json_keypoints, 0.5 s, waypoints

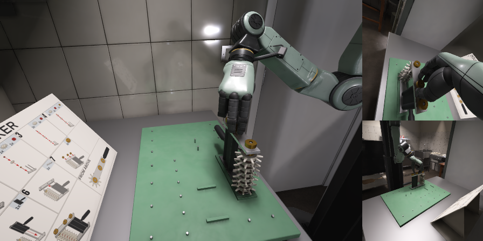R 482 69 192, 0 0 -100, 42 91 0, 29, tips 19 32 149, 30 80 150, 8 80 150, -13 48 79. Base. Camera 631 481 422, 2 -89 -46, -100 0 -4
{"arm": {"points": [482.4, 69.1, 312.2, 472.1, 46.6, 192.2, 492.4, 90.8, 192.1], "thumb": [19.4, 32.0, 149.0], "index": [30.4, 80.0, 150.3], "middle": [8.4, 79.5, 150.0], "ring": [-13.3, 48.3, 79.2]}, "base": [0.0, 0.0, 0.000]}

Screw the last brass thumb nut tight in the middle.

{"arm": {"points": [482.7, 69.1, 311.9, 475.1, 52.6, 192.0, 489.9, 84.8, 191.9], "thumb": [19.5, 39.7, 149.0], "index": [30.4, 72.9, 150.3], "middle": [8.4, 72.8, 150.0], "ring": [-13.3, 48.3, 78.5]}, "base": [0.1, 0.0, 0.000]}
